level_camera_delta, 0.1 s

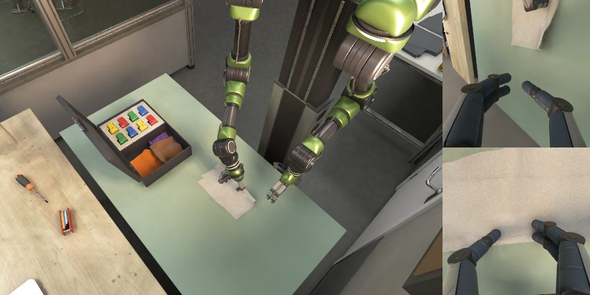R 90 1217 608, 0 100 1, -68 -1 74, 51, tips 0 -35 146, 12 33 147, -12 34 146. L 248 1107 494, -50 74 -45, 55 67 50, 18, tips 0 18 146, 12 -17 147, -12 -17 146. Base. Camera 2084, 2 83 55, 100 -3 0

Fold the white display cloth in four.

R501502501500500500501t500500500i500500500m500500500 L500500500500500500501t500501500i500500499m500500500 B500500500
